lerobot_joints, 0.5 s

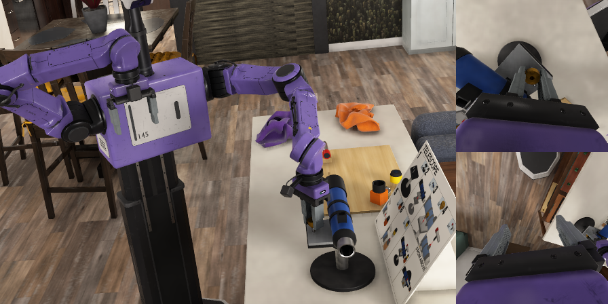R joints 151 45 72 116 -1 -119 107, 333 -133 452, 0 0 -100, 0 100 0, 94. L joints 100 26 66 61 -46 -92 154, 638 202 168, 1 1 -100, -100 -8 -1, 28. Torso joints 813. Base. Camera 1837 -562 1064, -82 37 -43, 46 88 -12
{"right_j1.pos": 150.9, "right_j2.pos": 44.7, "right_j3.pos": 71.7, "right_j4.pos": 116.4, "right_j5.pos": -1.0, "right_j6.pos": -118.6, "right_j7.pos": 107.4, "right_grip.pos": 100, "left_j1.pos": 99.7, "left_j2.pos": 25.6, "left_j3.pos": 65.7, "left_j4.pos": 60.9, "left_j5.pos": -45.6, "left_j6.pos": -91.8, "left_j7.pos": 153.6, "left_grip.pos": 30, "t1.pos": 813.1, "forward.pos": 0.0, "left.pos": 0.0, "turn_left.pos": 0.0}

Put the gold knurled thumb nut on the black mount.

{"right_j1.pos": 150.9, "right_j2.pos": 44.7, "right_j3.pos": 71.7, "right_j4.pos": 116.4, "right_j5.pos": -1.1, "right_j6.pos": -118.6, "right_j7.pos": 107.4, "right_grip.pos": 100, "left_j1.pos": 98.8, "left_j2.pos": 25.3, "left_j3.pos": 65.2, "left_j4.pos": 60.5, "left_j5.pos": -46.3, "left_j6.pos": -90.3, "left_j7.pos": 152.9, "left_grip.pos": 0, "t1.pos": 813.2, "forward.pos": 0.0, "left.pos": 0.0, "turn_left.pos": 0.0}
